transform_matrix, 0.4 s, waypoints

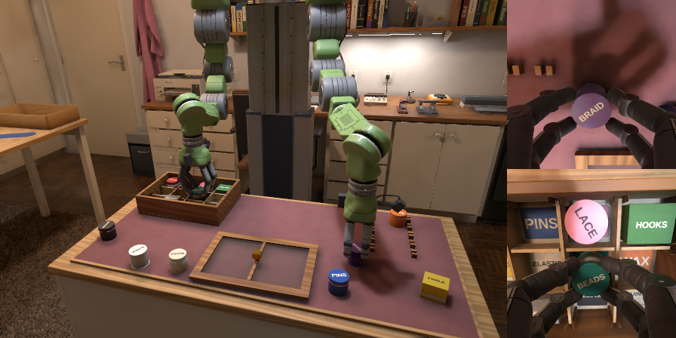R 445 -125 889, -1 0 -100, 1 100 0, 20, tips 18 -18 146, 18 17 146, -18 17 146, -18 -18 146. L 595 354 871, -1 1 -100, 100 -1 -1, 32, tips 18 24 147, 18 -24 147, -18 -24 147, -18 24 147. Base. Camera 1302 341 1374, -87 -29 -40, -30 95 -3
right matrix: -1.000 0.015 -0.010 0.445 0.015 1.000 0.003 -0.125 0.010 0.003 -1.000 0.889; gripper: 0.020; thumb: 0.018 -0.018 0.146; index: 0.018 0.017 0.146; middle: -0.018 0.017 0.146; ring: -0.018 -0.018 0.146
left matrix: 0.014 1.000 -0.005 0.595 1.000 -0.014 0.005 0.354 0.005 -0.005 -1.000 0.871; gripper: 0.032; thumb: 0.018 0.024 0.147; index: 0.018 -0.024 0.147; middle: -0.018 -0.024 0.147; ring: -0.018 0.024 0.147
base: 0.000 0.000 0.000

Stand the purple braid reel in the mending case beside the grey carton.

right matrix: -1.000 0.015 -0.006 0.444 0.015 1.000 0.004 -0.125 0.006 0.004 -1.000 0.882; gripper: 0.022; thumb: 0.018 -0.019 0.146; index: 0.018 0.018 0.146; middle: -0.018 0.018 0.146; ring: -0.018 -0.019 0.146
left matrix: 0.014 1.000 -0.003 0.594 1.000 -0.014 0.006 0.354 0.006 -0.003 -1.000 0.870; gripper: 0.008; thumb: 0.018 0.016 0.147; index: 0.018 -0.015 0.147; middle: -0.018 -0.016 0.147; ring: -0.018 0.016 0.147
